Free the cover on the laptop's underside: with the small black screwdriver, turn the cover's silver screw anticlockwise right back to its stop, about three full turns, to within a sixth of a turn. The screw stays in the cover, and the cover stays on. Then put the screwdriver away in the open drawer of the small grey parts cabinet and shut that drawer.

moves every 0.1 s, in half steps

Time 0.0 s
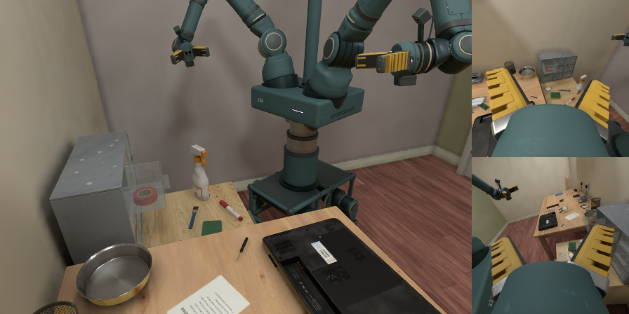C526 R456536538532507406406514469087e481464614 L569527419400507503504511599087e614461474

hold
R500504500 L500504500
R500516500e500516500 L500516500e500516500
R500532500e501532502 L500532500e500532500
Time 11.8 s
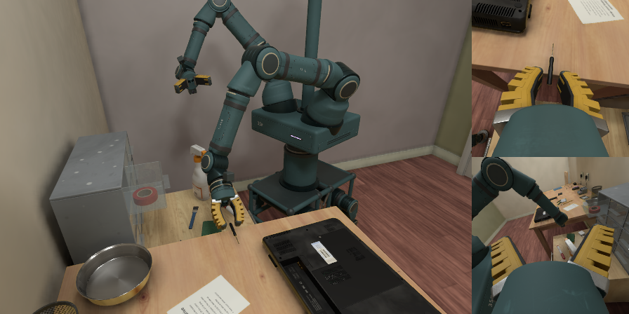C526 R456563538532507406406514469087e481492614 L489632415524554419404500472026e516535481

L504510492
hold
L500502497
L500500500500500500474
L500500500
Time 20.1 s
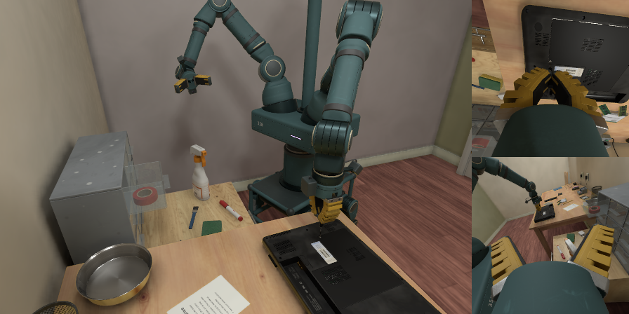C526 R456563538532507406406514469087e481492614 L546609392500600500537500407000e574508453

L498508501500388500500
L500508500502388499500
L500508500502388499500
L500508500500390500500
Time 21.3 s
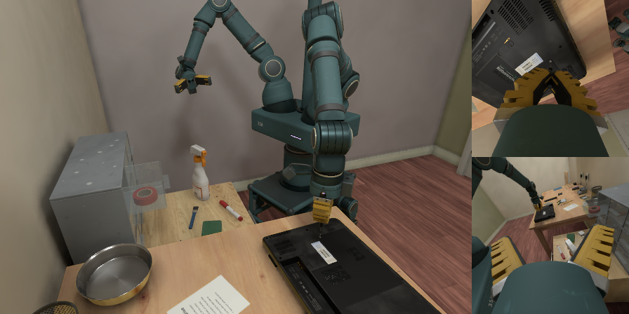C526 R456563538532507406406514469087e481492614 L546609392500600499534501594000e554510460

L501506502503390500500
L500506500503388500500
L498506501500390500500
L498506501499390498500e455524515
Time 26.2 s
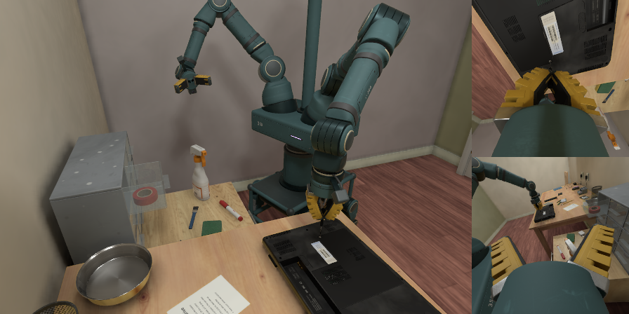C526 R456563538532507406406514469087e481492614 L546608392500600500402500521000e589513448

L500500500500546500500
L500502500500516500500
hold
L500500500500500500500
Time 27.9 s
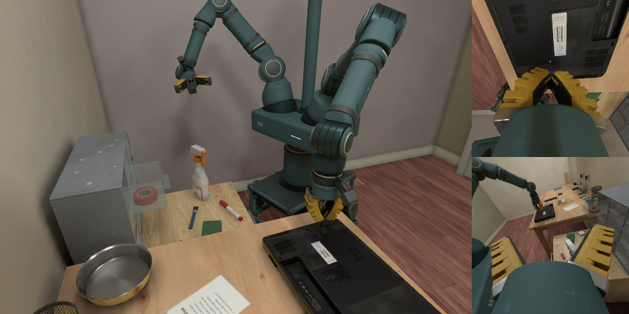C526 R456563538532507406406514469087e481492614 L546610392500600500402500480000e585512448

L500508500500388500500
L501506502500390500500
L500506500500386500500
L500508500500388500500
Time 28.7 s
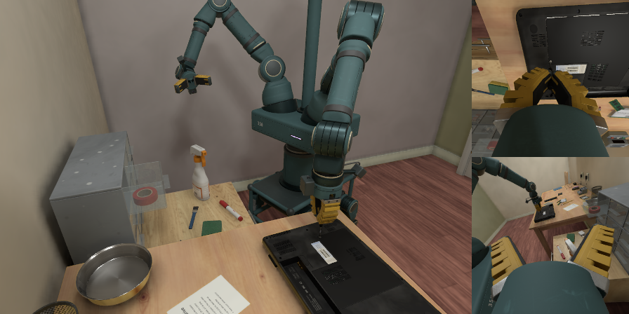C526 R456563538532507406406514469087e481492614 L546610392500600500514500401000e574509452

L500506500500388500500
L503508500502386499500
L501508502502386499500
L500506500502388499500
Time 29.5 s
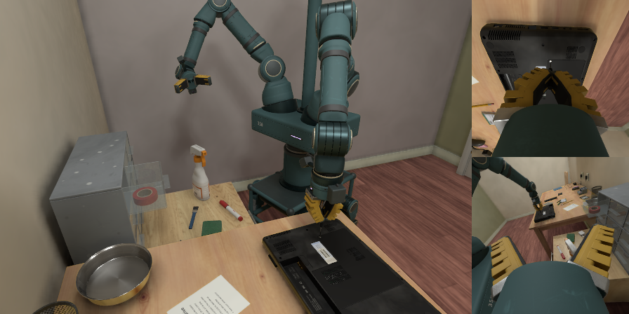C526 R456563538532507406406514469087e481492614 L546610392500600500598500520000e561509457

L500506500500388500500
L500506500500388500500
L500506500500386500500
L498506501500390500500
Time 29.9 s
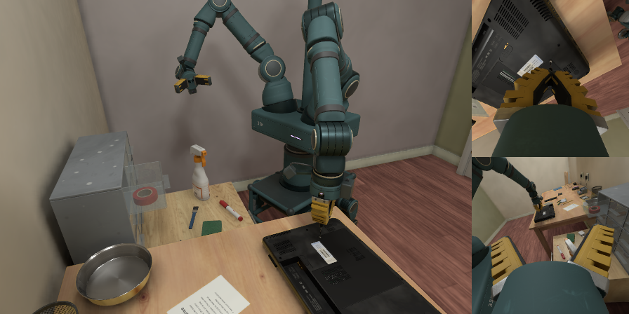C526 R456563538532507406406514469087e481492614 L546610392500600500544500590000e553510460

L500506500500388500500
L500506500501388502500
L500506500501390502500
L498506501502390499500
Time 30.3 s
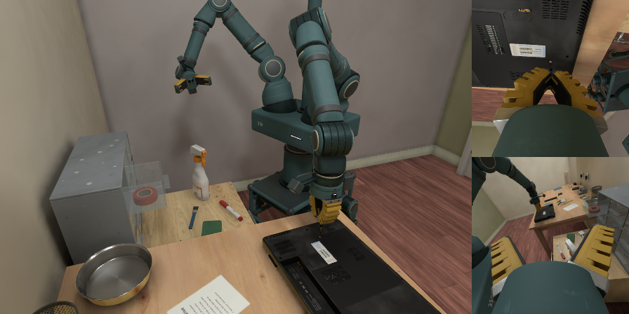C526 R456563538532507406406514469087e481492614 L546610392499600500466500594000e546513462

L500506500502386499500
L500506500500388500500
L500506500500402500500
L498506501500422500500
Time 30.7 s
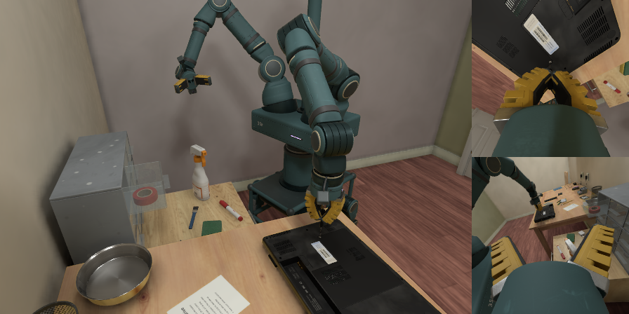C526 R456563538532507406406514469087e481492614 L546610392500600500414500551000e539518464

L498506501500452500500e480516507
L500506500500482500500
hold
hold
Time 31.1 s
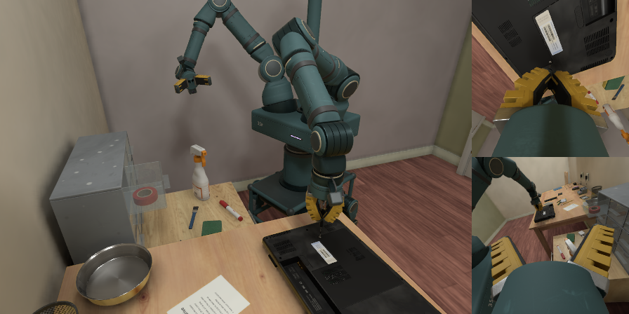C526 R456563538532507406406514469087e481492614 L546610392500600500403500524000e537519465

L500498500
L498492501502502499500
L497492497500516500500
L498496494500536500500
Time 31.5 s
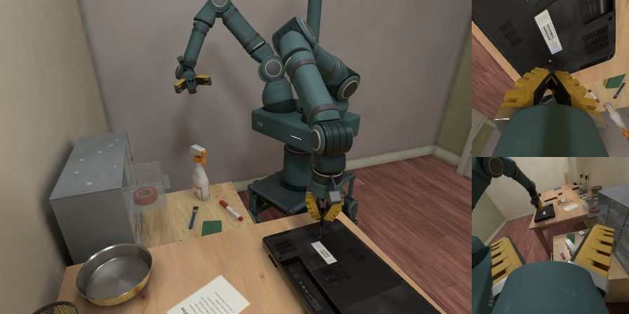C526 R456563538532507406406514469087e481492614 L546609392500600500403500526000e537519465

L499500496500566500500
L499500498500594500500
L500498500500608500500
L500498500500608500500
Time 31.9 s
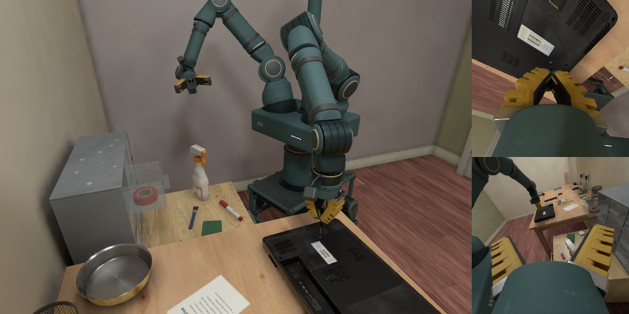C526 R456563538532507406406514469087e481492614 L545609392500600500439500579000e543515463

L500500500500608500500
L500502500500610500500
L500500500500608500500
L500500500500608500500
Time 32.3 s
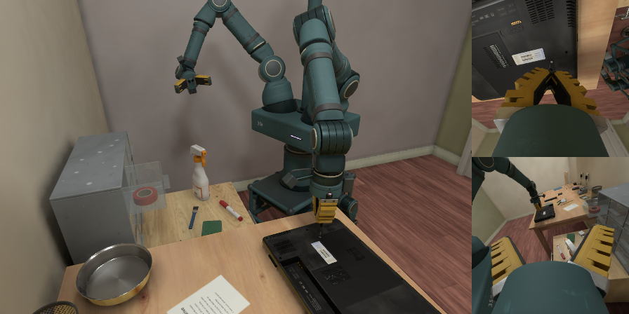C526 R456563538532507406406514469087e481492614 L545609392500600500504500600000e550511461

L500500500500610500500
L500500500500612500500
L500498500500608500500
L500500500500610500500e528494490
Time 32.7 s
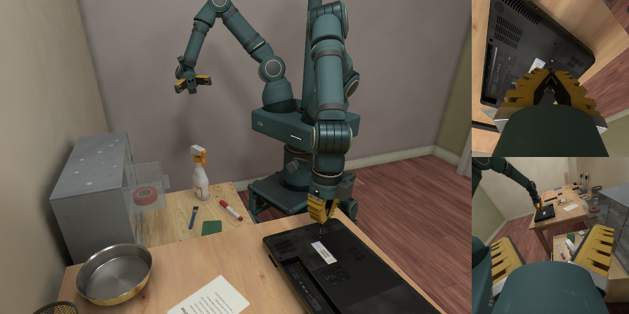C526 R456563538532507406406514469087e481492614 L545609392500600499581500559000e558509458

L500500500502610499500
L500500500502610499500
L502500499500610500500
L501500502501608502500
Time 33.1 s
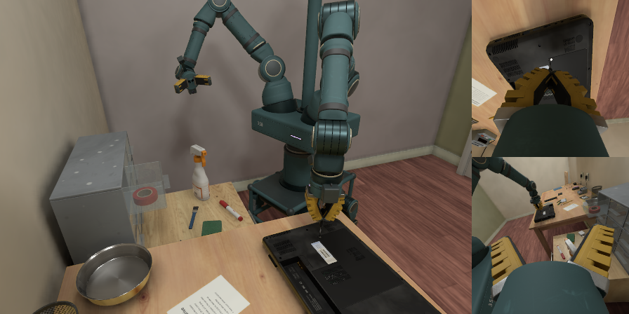C526 R456563538532507406406514469087e481492614 L545609391500600500600500492000e564508456

L500500500500610500500
L500500500500608500500
L500500500500608500500
L500500500500612500500
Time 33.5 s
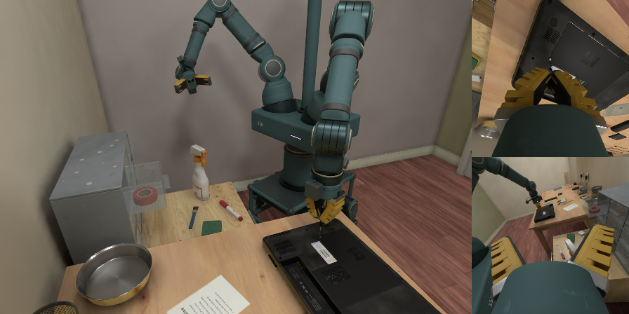C526 R456563538532507406406514469087e481492614 L545609392500600500555500417000e571508453

L500500500500608500500
L500500500500610500500
L500500500500610500500
L500500500500610500500
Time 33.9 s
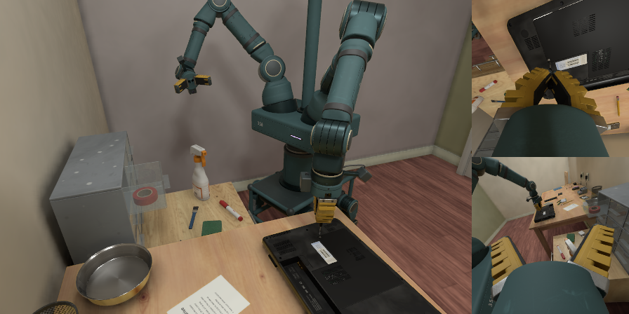C526 R456563538532507406406514469087e481492614 L545609392500600500479500402000e577509451

L500500500500612500500
L502500499500608500500
L502500499500608500500
L501500502500612500500
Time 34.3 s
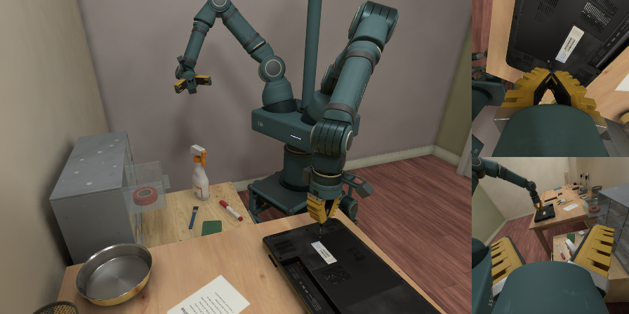C526 R456563538532507406406514469087e481492614 L545608391500600500414500448000e583511449

L501500502500608500500
L500500500500608500500
L499502498500596500500
L500502500500576500500
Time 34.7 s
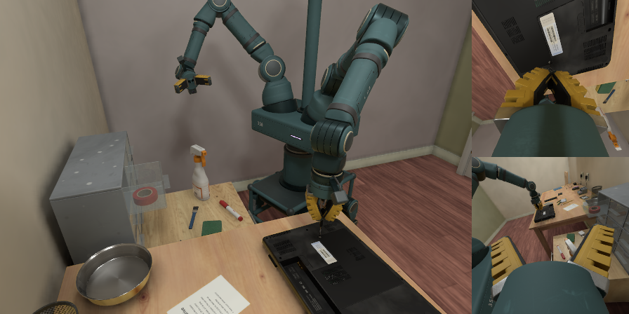C526 R456563538532507406406514469087e481492614 L545609391500600500402500522000e588513448

L500500500500544500500
L500500500500516500500
L500500500
hold
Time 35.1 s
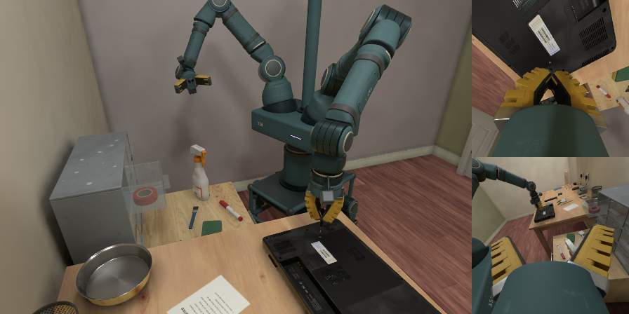C526 R456563538532507406406514469087e481492614 L545609391500600500409500541000e589513447

hold
L501500502
L501502504
L501504504
L503506503
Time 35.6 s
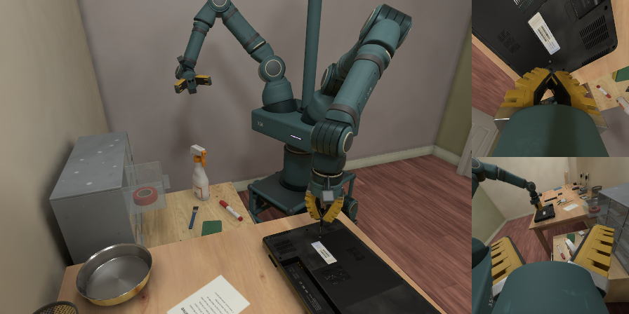C526 R456563538532507406406514469087e481492614 L546609392500600500409500540000e589513447

L501506502
L501508502
L501508502500490500500
L500510500500472500500
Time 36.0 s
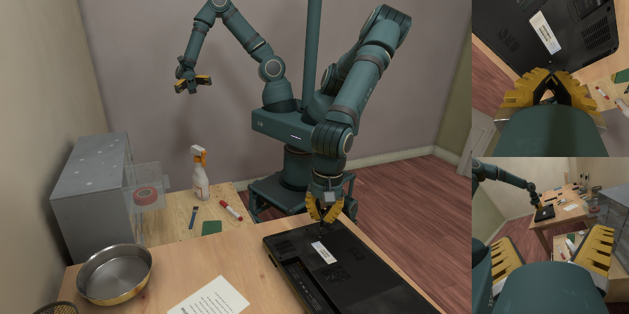C526 R456563538532507406406514469087e481492614 L546610392500600499406500535000e589513447

L500508500503440500500
L500508500503408500500
L500508500500392500500
L500508500500388500500
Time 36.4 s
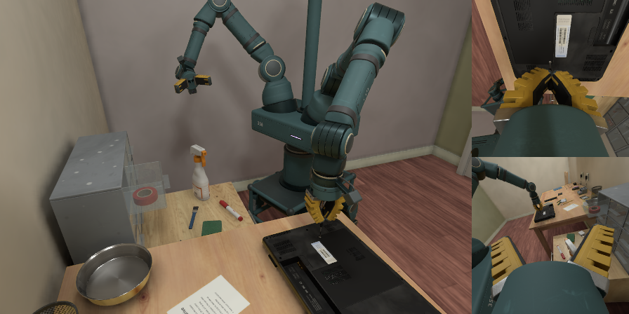C526 R456563538532507406406514469087e481492614 L546610392500600500402500481000e586512448

L500506500502388499500
L500506500502388499500e465492511
L498506501500388500500
L498506501500388500500
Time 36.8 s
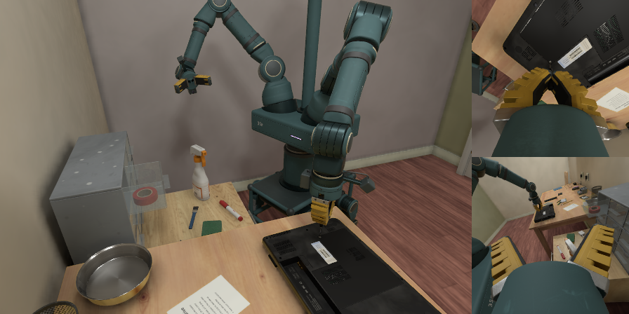C526 R456563538532507406406514469087e481492614 L546610392500600500455500411000e579510450

L500506500500388500500
L500508500500388500500
L501508502502386499500
L501506502502386499500
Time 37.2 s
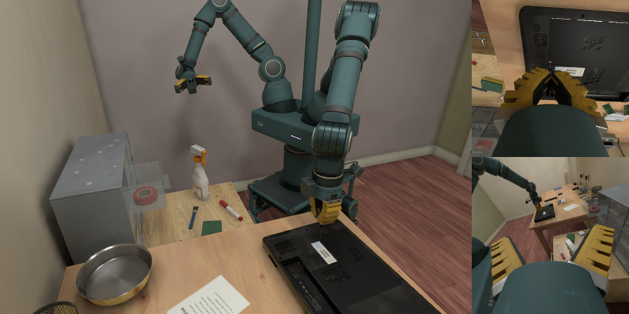C526 R456563538532507406406514469087e481492614 L546610392500600500534500406000e574509452

L500506500500388500500
L498506501500388500500
L498506501500388500500
L500506500500388500500
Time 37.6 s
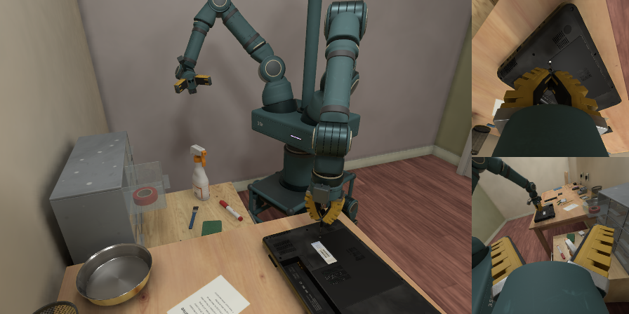C526 R456563538532507406406514469087e481492614 L546610392500600499587500451000e567508455

L500506500501388502500
L498506501501386502500
L498506501502388499500
L498506501502390499500
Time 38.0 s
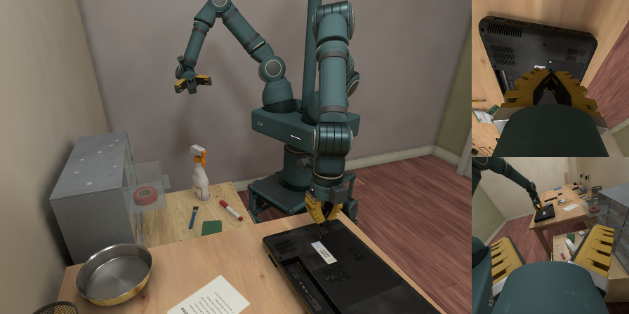C526 R456563538532507406406514469087e481492614 L546610392500600500592500539000e560509457

L500506500500388500500
L500506500500386500500e456514513
L498506501500388500500
L498506501500388500500
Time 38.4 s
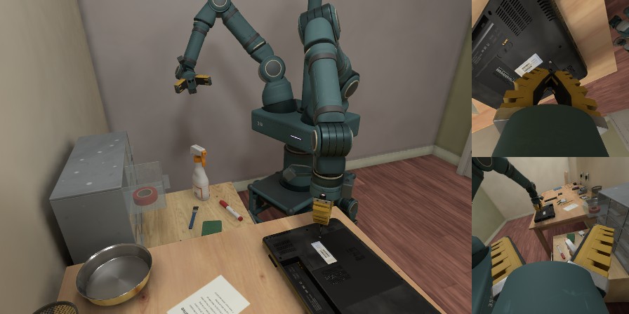C526 R456563538532507406406514469087e481492614 L546610392500600500535500594000e552511460

L500506500500388500500
L500506500500388500500
L498506501502386499500
L498506501500386500500
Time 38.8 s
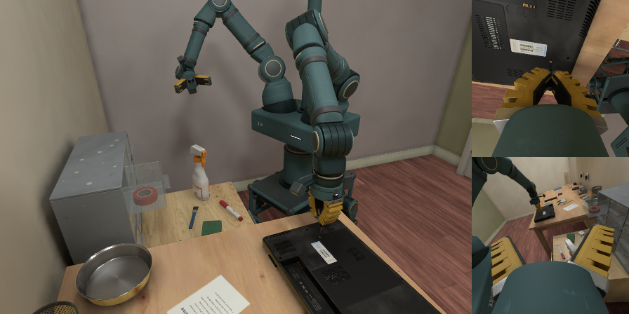C526 R456563538532507406406514469087e481492614 L546610392500600500466500594000e545514462

L498506501500386500500
L500506500500390500500
L500506500500404500500
L500506500500422500500
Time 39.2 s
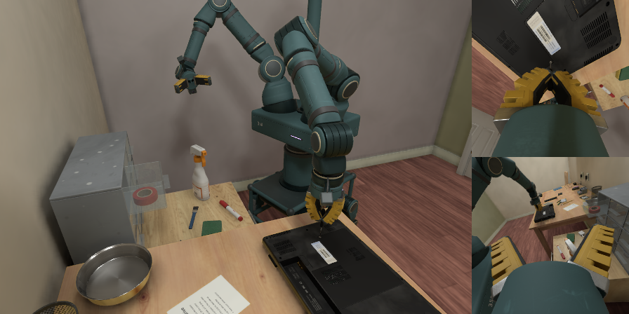C526 R456563538532507406406514469087e481492614 L546610392500600500407500537000e538518465

L498506501500454500500
hold
hold
hold
L500500500
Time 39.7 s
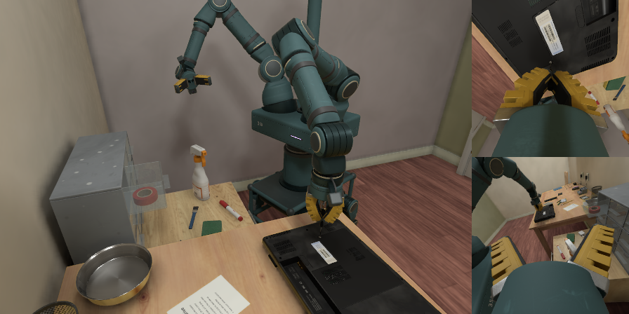C526 R456563538532507406406514469087e481492614 L546610392500600499403500525000e537520465

L498494501
L493480501
L481464503498502501500e493486516
L464452504497506503500
